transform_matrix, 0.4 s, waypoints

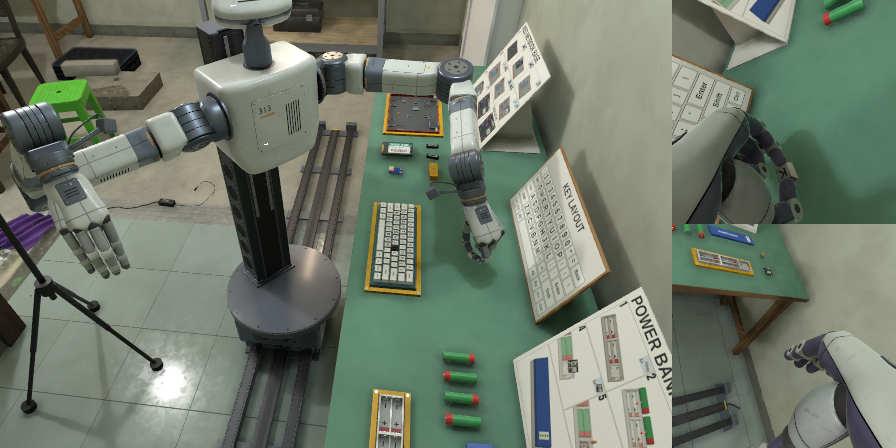R 383 -523 310, 0 0 -100, 100 0 0, 96, tips 15 -12 123, 21 106 124, 4 106 125, -13 107 122, -28 104 102. L 672 180 40, 0 1 -100, -97 25 0, 5, tips 18 -32 107, 18 -60 108, 7 -43 68, -10 -40 60, -21 -40 54. Camera 1094 -559 896, -58 44 -68, 62 78 -2
right matrix: 0.000 1.000 0.000 0.383 1.000 0.000 0.000 -0.523 0.000 0.000 -1.000 0.310; gripper: 0.096; thumb: 0.015 -0.012 0.123; index: 0.021 0.106 0.124; middle: 0.004 0.106 0.125; ring: -0.013 0.107 0.122; little: -0.028 0.104 0.102
left matrix: -0.253 -0.967 0.003 0.672 -0.967 0.253 0.006 0.180 -0.006 -0.001 -1.000 0.040; gripper: 0.005; thumb: 0.018 -0.032 0.107; index: 0.018 -0.060 0.108; middle: 0.007 -0.043 0.068; ring: -0.010 -0.040 0.060; little: -0.021 -0.040 0.054

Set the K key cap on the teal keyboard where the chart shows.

right matrix: -0.001 1.000 0.000 0.383 1.000 0.001 0.000 -0.522 0.000 0.000 -1.000 0.310
left matrix: -0.840 -0.542 0.001 0.619 -0.542 0.840 -0.001 0.137 -0.001 -0.002 -1.000 0.046; gripper: 0.000; thumb: 0.018 -0.038 0.104; index: 0.019 -0.053 0.105; middle: 0.007 -0.043 0.063; ring: -0.010 -0.041 0.057; little: -0.021 -0.041 0.051
